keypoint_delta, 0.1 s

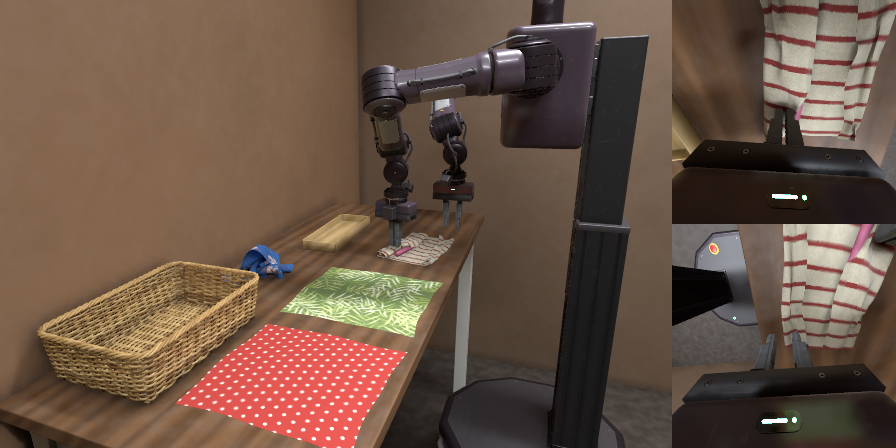R 333 417 1380, 0 100 0, -92 0 40, 22. L 160 455 1327, 0 100 0, 80 0 -60, 4. Base. Camera 489, -1 29 96, 100 3 0

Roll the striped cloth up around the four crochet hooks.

R498500501505500498496501502 L502488497506499496494499504 B500500500
